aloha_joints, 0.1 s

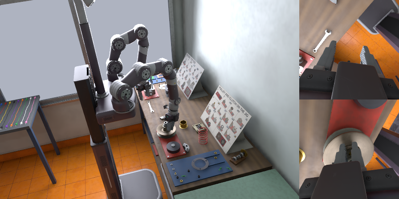R joints -21 65 21 87 0 21 82, 349 -76 79, -25 -10 -96, -84 -48 26, 15. L joints 0 20 42 133 -1 -16 -60, 236 189 219, 1 -1 -100, -87 -50 0, 57. Torso joints 876. Base. Camera 30 -1407 1188, 13 84 -53, 97 -22 -11
[0.006, 0.343, 0.734, 2.329, -0.017, -0.274, -1.040, 0.61, -0.373, 1.139, 0.374, 1.524, 0.001, 0.370, 1.427, 0.16, 0.876, 0.000, 0.000, 0.000]

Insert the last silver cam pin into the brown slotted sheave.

[0.005, 0.343, 0.734, 2.329, -0.016, -0.274, -1.040, 0.61, -0.344, 1.134, 0.377, 1.530, 0.052, 0.369, 1.344, 0.16, 0.876, 0.000, 0.000, 0.000]
